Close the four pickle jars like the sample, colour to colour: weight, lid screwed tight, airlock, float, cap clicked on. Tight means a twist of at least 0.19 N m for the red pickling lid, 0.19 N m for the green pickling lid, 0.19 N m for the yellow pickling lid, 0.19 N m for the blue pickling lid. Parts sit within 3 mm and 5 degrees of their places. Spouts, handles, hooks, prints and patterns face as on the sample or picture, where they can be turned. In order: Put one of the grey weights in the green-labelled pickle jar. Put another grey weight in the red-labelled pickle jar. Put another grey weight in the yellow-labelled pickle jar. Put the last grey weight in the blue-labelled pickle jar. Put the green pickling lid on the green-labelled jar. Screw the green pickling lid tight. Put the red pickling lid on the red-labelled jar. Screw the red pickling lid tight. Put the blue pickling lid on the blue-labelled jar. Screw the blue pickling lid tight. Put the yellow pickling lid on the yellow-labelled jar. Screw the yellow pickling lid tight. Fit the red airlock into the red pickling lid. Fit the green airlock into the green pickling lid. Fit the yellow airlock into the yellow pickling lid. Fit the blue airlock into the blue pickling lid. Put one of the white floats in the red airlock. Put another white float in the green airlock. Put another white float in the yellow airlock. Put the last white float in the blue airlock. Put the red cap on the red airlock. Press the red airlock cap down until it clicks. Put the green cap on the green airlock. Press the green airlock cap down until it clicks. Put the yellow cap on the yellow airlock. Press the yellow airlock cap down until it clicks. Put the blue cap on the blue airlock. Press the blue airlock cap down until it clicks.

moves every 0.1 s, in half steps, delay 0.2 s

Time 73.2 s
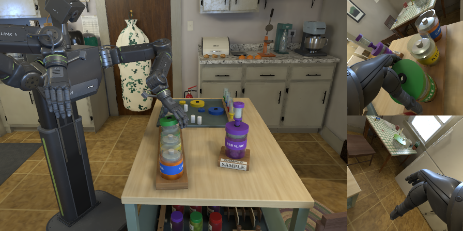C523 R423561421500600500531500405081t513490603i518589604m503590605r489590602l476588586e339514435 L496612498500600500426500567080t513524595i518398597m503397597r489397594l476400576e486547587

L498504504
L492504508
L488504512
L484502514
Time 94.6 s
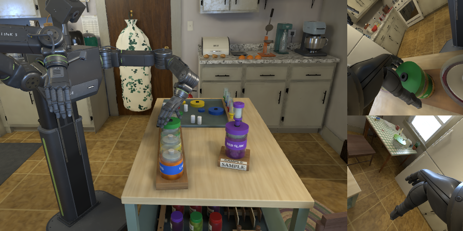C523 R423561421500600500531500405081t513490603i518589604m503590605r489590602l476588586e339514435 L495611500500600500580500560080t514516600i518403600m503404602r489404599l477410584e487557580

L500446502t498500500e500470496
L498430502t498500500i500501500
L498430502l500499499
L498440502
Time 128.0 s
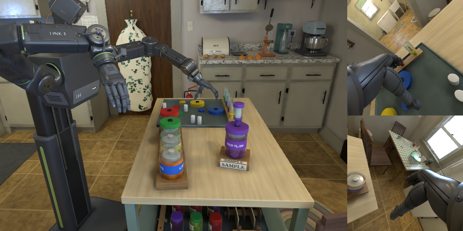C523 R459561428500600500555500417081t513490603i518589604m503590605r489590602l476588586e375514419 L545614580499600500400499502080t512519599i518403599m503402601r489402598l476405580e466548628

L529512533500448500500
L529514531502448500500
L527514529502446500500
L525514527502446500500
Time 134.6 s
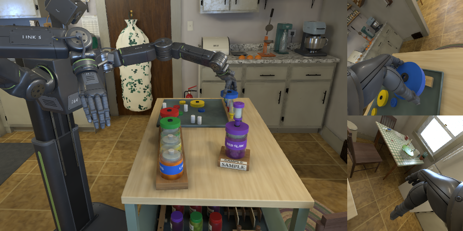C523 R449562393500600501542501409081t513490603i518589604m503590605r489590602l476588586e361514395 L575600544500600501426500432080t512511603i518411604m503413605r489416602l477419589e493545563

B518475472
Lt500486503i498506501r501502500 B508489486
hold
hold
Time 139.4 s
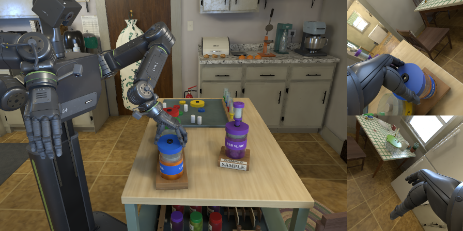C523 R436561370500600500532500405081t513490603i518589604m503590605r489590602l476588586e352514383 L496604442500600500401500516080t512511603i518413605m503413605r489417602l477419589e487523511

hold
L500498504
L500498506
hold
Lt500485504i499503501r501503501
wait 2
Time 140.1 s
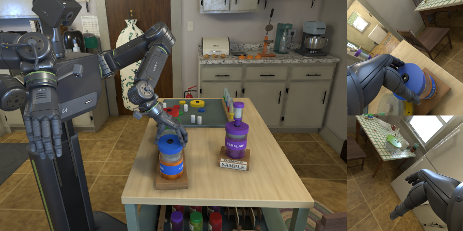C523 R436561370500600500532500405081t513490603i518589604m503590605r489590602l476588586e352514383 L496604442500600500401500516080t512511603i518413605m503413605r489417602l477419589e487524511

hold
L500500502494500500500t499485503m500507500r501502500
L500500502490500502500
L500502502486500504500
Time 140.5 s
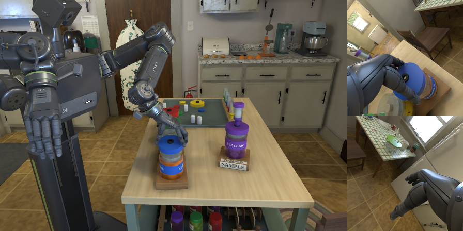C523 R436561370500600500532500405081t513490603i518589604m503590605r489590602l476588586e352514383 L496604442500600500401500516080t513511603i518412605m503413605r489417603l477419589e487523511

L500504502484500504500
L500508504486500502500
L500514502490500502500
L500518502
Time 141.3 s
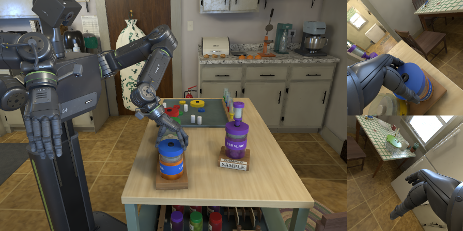C523 R436561370500600500532500405081t513490603i518589604m503590605r489590602l476588586e352514383 L496608442498600491401499516080t512510603i518412605m503413605r490416602l477419589e490526514

Li500504501r500501500
hold
hold
hold
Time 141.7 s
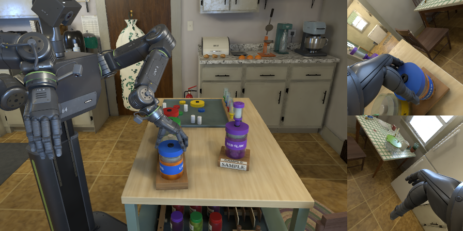C523 R436561370500600500532500405081t513490603i518589604m503590605r489590602l476588586e352514383 L496608441500600499401500516080t511511603i517412605m503413605r489416603l477419589e488526509

hold
L498502502500516500500t501479504i500506502m501508501r501503500
L498504502500532500500t502475504i500508502m501509501
L496504502500548500500
L496504502500560500500m500510501r500504501e525522553
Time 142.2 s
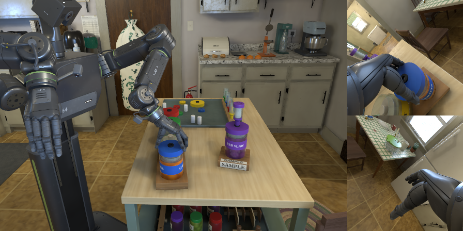C523 R436561370500600500532500405081t513490603i518589604m503590605r489590602l476588586e352514383 L496608441500600500402500519080t511510603i517412605m503413605r490417602l477419589e488525509

L496504502500578500500
L496504502500596500500e532536583
L496504504498610500500e530540593
L494504504498618500500e526542589
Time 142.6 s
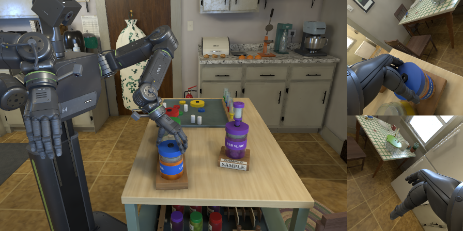C523 R436561370500600500532500405081t513490603i518589604m503590605r489590602l476588586e352514383 L495609441500600500416500555080t512510603i517413605m503413605r489417603l477419589e492528519

L494504506498616500500e518534572
L496504506498608500500e513534556
L496504504498596500500e513540542
L498504504498586500500
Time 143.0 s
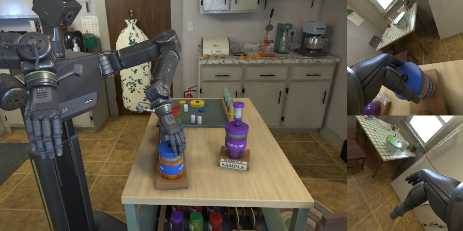C523 R437561371500600500532500405081t513490603i518589604m503590605r489590602l476588586e352514383 L495609442499600501455499589080t512509604i517412604m502413605r489416603l477419589e495532529

L498504504498586500500
L498504506498594500500t499477504m501511501
L498504506498604500500
L500504506498614502500
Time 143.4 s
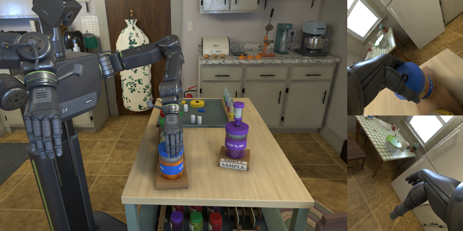C523 R436561371500600500532500405081t513490603i518589604m503590605r489590602l476588586e352514383 L495609442500600501500499600080t513509604i517412604m502413605r489416603l477419589e497538535

L500506506498618502500e507576458
L500506508498622504500
L500506508498622504500e496540416
L500506506498616504500e490520408
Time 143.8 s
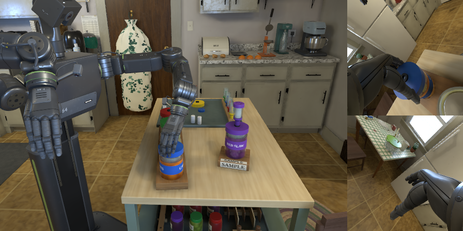C523 R436561370500600500532500405081t513490603i518589604m503590605r489590602l476588586e352514383 L495609443501600501561498579080t513510603i517412604m503412605r489416603l477419589e499552531

L500504506498588504500
hold
L498504504
hold
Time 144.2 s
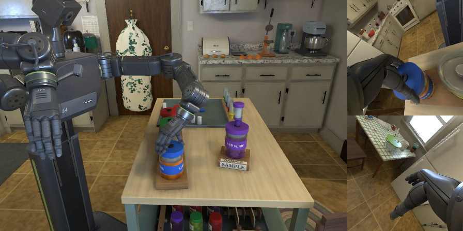C523 R436561370500600500532500405081t513490603i518589604m503590605r489590602l476588586e352514383 L495609444500600501591500542080t512510603i517412604m503412605r489416603l477419589e498554522

L498504504500504500500
hold
hold
L498502502t499482504i501506502m500509501r501503500
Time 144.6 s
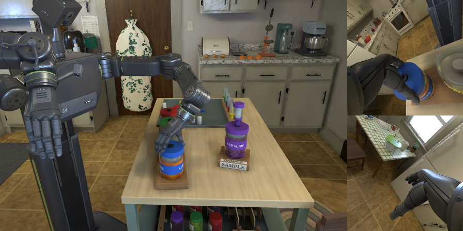C523 R436561370500600500532500405081t513490603i518589604m503590605r489590602l476588586e352514383 L495609444500600500593500537080t512510603i517412604m503412605r489416603l477419589e497554519

L498498502t500494502i500502501m500503501r500501500
Lt500501500i500499500m500499500r500499500
Li500499500m500499500r500499500l500499499
L500496502t500501499i500499499m500498499r500498500l500498499
L500496502500492500500t500502499i500498499m500497499r500497500l500497499
L500496502500456500500t500505497i500493496m500494497r500492498l500494497
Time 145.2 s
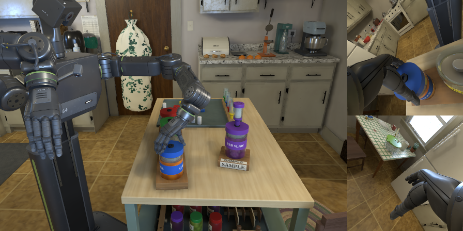C523 R436561370500600500532500405081t513490603i518589604m503590605r489590602l476588586e352514383 L495609444500600501593500536080t512512603i517411604m503411605r489415602l477419589e497554519

L500498502500412500500i500490494r500491497l500491495e508478574
L500498502500376500500t501503498i500489493
L498496504498360500500i500495495l499493496e500436592
L496496502496360500500i500499499r501498499
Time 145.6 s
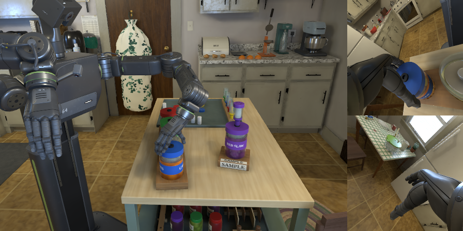C523 R436561370500600500532500405081t513490603i518589604m503590605r489590602l476588586e352514383 L496609443500600501581499558080t512516600i517406602m503405603r489407600l477412586e498553523

L494494500496368500500i500503500l499497498
L494496500494384502500i500502501m501500500e478400507
L494496500494400502500e482426496
L494496500496408502500e492470496
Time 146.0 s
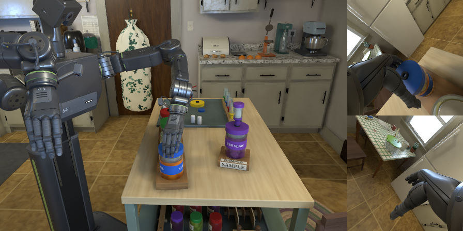C523 R436561371500600500532500405081t513490603i518589604m503590605r489590602l476588586e352514383 L496609443501600502522497598080t513517600i517404600m503405602r490404599l476408583e498542534

L496498500498406502500
L500496500498390500500
L502496498496372498500
L502494496496358496500e496506424
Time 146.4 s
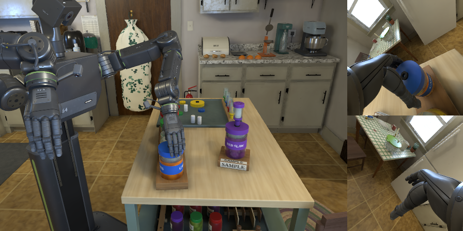C523 R436561370500600500532500405081t513490603i518589604m503590605r489590602l476588586e352514383 L495609444499600502473498596080t513517600i517405601m504405602r490404599l476406582e496533534

L502494496496350496500e486490398
L500496496498348496500e465464369
L500498498498354496500t500498502i500502502m500503502r500504502l501507505e443442357
L500500498500390496500t500496503i500505503m500505503r500506503l501508506e445448383
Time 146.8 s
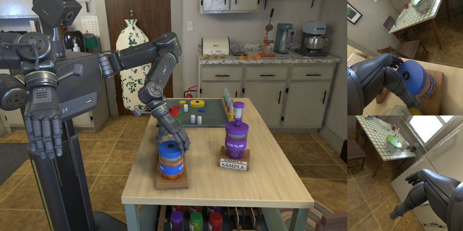C523 R436561370500600500532500405081t513490603i518589604m503590605r489590602l476588586e352514383 L496609443498600500416498554080t513517600i517405601m504405602r490404599l476406582e495534526

L500502500i500507504m500505503
L502502500t500492503i500508503m500506501r500505501l500504502
Lt500493502i500502500m500506500r500505501l500501501
L500502504500496500500t500494502m500505500r500506500
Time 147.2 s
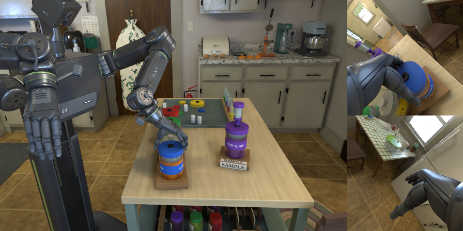C523 R436561370500600500532500405081t513490603i518589604m503590605r489590602l476588586e352514383 L496609442500600499400500502080t513513602i518408603m504409605r490409602l477414587e488527508

Lt500499500i500502500m499500500r500505500
Lt500491503i499506502m500502501l500502501
Lt500483504i499509503m500504501
Lt500477504i499511503m500506500
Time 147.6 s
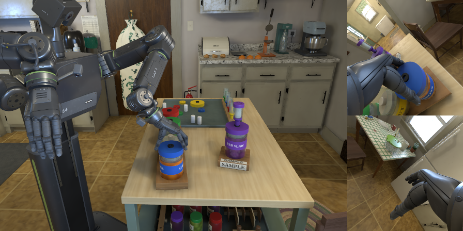C523 R436561370500600500532500405081t513490603i518589604m503590605r489590602l476588586e352514383 L496609442501600499400501499080t513512603i518410604m503412605r490416602l477415587e487526506

Li499511503m500506500r500504501
L498504504500502500500t501475504i499513503m500507500r500505501
L500504504500516500500t501470505i499516504m501509501
L498504504502534500500t500469505i498516504m501510501
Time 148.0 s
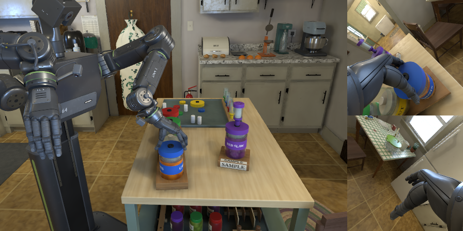C523 R436561370500600500532500405081t513490603i518589604m503590605r489590602l476588586e352514383 L496609442500600499400500499080t513510602i519411604m503412605r490416602l477417588e487526506

L498504504502558500500t499469504
L498506504500582500500t497469503i498517504
L496506504500608500500e534520591
L496506506500630500500e543544615
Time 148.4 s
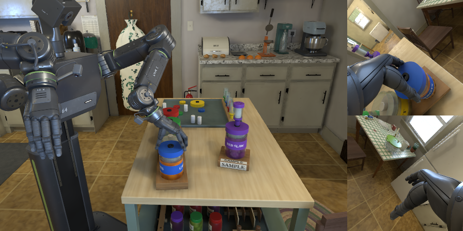C523 R436561370500600500532500405081t513490603i518589604m503590605r489590602l476588586e352514383 L496609442500600500401500516080t514509604i519411604m503413605r489417602l477417588e488526509

L496506508500644500500
L496506508500648500500e531550607
L496506508498632500500e522548583
L498506508498612500500e515542556
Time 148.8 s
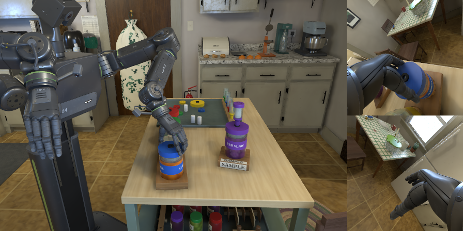C523 R436561370500600500532500405081t513490603i518589604m503590605r489590602l476588586e352514383 L495609442499600501432499573080t512508604i519411604m502413605r489417602l477417588e493530524

L500506508496594500500e511538536
L500506506498586500500m502511501r502506501e511544522
L502506506498594500500
L502506506500610500500
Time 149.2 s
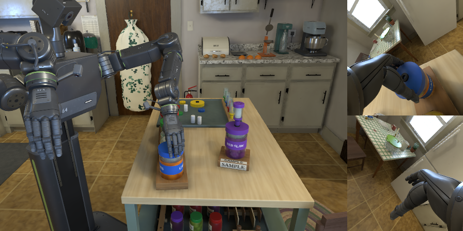C523 R436561370500600500532500405081t513490603i518589604m503590605r489590602l476588586e352514383 L495609443499600501484499599080t512508604i519411604m502412605r489416602l477417588e496535534

L502506508498628502500
L502506508498644502500e509592448
L502508508498654504500e500568412
L502506508498650504500i496518504m502511501e491540390
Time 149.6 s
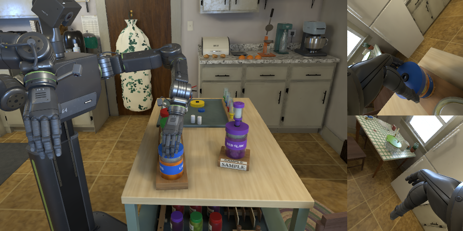C523 R436561370500600500532500405081t513490603i518589604m503590605r489590602l476588586e352514383 L495609443501600502539498592080t512508604i519411604m503412605r490416602l477417588e498546535

L500506506498614504500e488518408
hold
hold
hold
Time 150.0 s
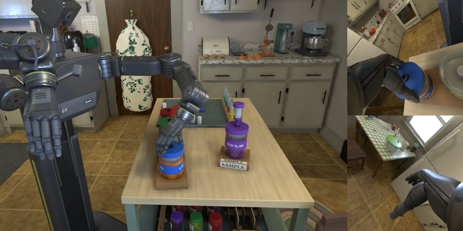C523 R436562370500600500532500405081t513490603i518589604m503590605r489590602l476588586e352514383 L496609443500600501590499544080t512508604i518411604m503413605r489417602l477417588e498554522

hold
hold
L500502504t501477503i498512503m502508501r501503500
L500498504t500492502i499504501m501502500r500501500
Lt500501500i500499500m500499500r500499500
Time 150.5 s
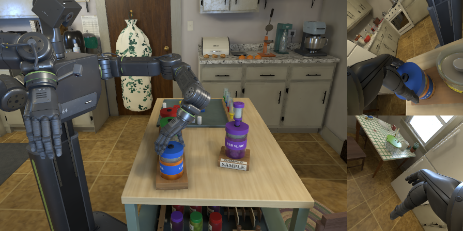C523 R436561370500600500532500405081t513490603i518589604m503590605r489590602l476588586e352514384 L496609443500600501593500537080t511509604i518411604m503413605r489417602l477417588e497554519

L500496502i500498500m500499500r500499500l500498499
Lt500501500i500498499m500498500r500498500l500497498
L500494502500494500500t500502500i500498499m500498500r500498500l500497498
L500496502500456500500t500505498i500495497m500494498r500493499l500494496
L500498502500412500500t501506497i500491494m501494497r501490497l500492495e510480570
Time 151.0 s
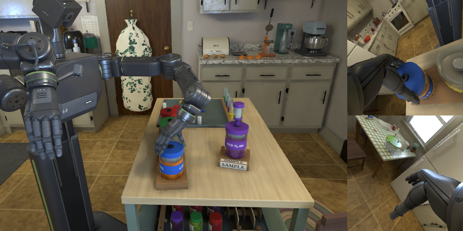C523 R436561370500600500532500405081t513490603i518589604m503590605r489590602l476588586e352515384 L496609443500600501593500537080t511511603i518409604m502411605r489415602l477415587e497554519

L500498502498376500500i499490493
L500498504498360500500t501502498i500494496l500497498e500434592
L498496502496360500500i500502500r500498499
L496496500494368502500
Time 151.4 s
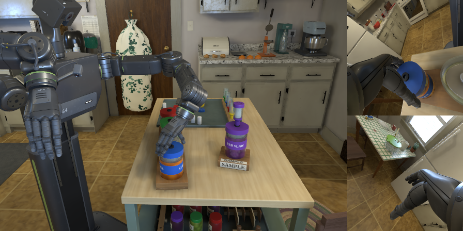C523 R436561370500600500532500405081t513490603i518589604m503590605r489590602l476588586e352514383 L496609443501600502576498565080t512516601i518403601m503405603r490406600l476407582e498552527

L494494500494384502500e476396505
L494496500494400502500e480420492
L494496500496410502500e490464492
L496498500498410502500e504512498
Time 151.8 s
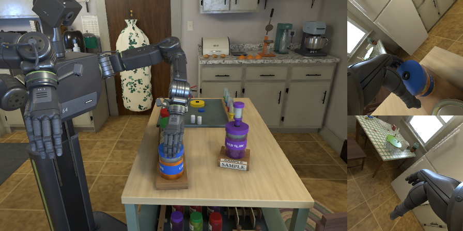C523 R436561370500600500532500405081t513490603i518589604m503590605r489590602l476588586e352514383 L496609443501600502514498599080t512516600i518405601m503404602r490404599l476407582e497537534

L498498500498394500500
L502496498498374498500
L504494496496358496500e498512428
L502494496496348496500e486490396
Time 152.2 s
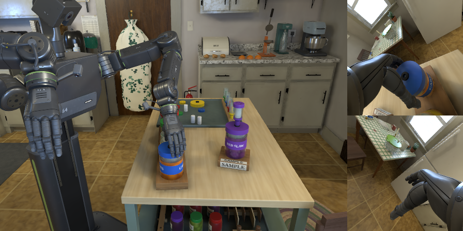C523 R436561370500600500532500405081t513490603i518589604m503590605r489590602l476588586e352514383 L495610443499600502467497594080t512516600i518405601m503404602r490404599l476407582e496535533

L500496496498346496500e463456367
L498498498498354496500t500498502i500502502m500504502r500504502l500506504e440432353
L500500500500390496500t500496503i500504503m500506503r500506503l500507505e443442381
L502504502i500506504
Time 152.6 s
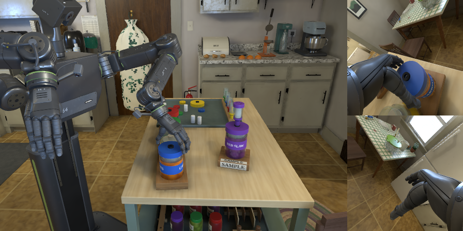C523 R436561370500600500532500405081t513490603i518589604m503590605r489590602l476588586e352514383 L496609443498600500411498546080t512516600i518405601m503404602r490404599l476407582e495534521

Lt501494502i500508503m500505501r500505501l500503502
L502504504t501493502i500506502m500505500r500505501l500502501
L500502504500496500500t500495502i500499500m500505500r500506500l500503502
Lt500501499m500506500r500506500
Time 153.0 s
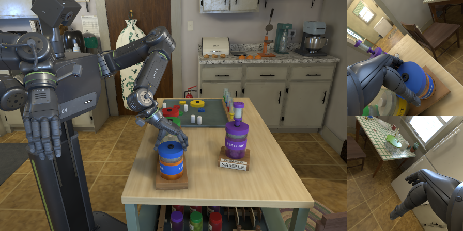C523 R436561370500600500532500405081t513490603i518589604m503590605r489590602l476588586e352514383 L496610442500600499400500501080t512512602i518411604m503410605r490410602l476414587e488527507

Lt500496501i499501500m500502501r500503500
Lt500484503i499508502m500505501
Lt501472503i499514503m500508501
Lt501468503i500514503m500510501
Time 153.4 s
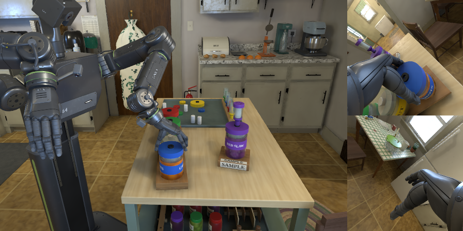C523 R436561370500600500532500405081t513490603i518589604m503590605r489590602l476588586e352514383 L496610442500600499400500499080t513512602i518410604m503413605r490417602l476416588e487527506

L500500502500502500500t502464501i500517503m500513500r500506501
L500502502500516500500t503450496i499525503m500518500r500508501
L500504502500534500500t503448495i499526503r500508501
L500504502500558500500t503442493i499532502m501523498l500503502e513494540
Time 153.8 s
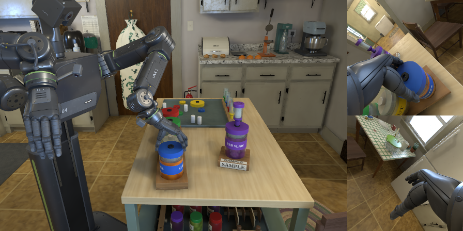C523 R436561370500600500532500405081t513490603i518589604m503590605r489590602l476588586e352514383 L496610442500600499400500500080t512508604i518413604m503413605r490416602l476417588e487527506

L500506502500578498500m501524498l500505502e525510561
L500506502500604498500e536526589
L498506504500626498500e543544613
L498506504498642498500e539552619
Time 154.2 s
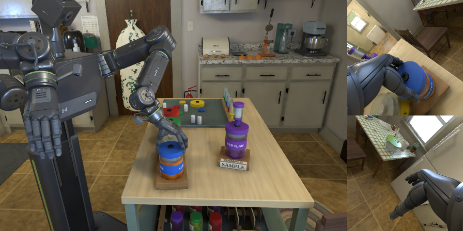C523 R436561370500600500532500405081t513490603i518589604m503590605r489590602l476588586e352514383 L496610442499600500403499523080t513508604i517414605m502414605r489417602l477420590e489527511

L498506506498646498500e529548605
L498506504496632498500e520544582
L498506504496612498500t501441494m502523499
L498506504496592498500
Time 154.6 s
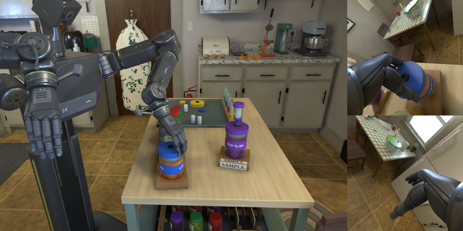C523 R436561370500600500532500405081t513490603i518589604m503590605r489590602l476588586e353514383 L496610442498600501438498579080t513508604i517414605m502414605r489418602l477425592e495532527

L500506504496580500500
L500510504496568500500
L500514504496558500500
L500518504496552500500
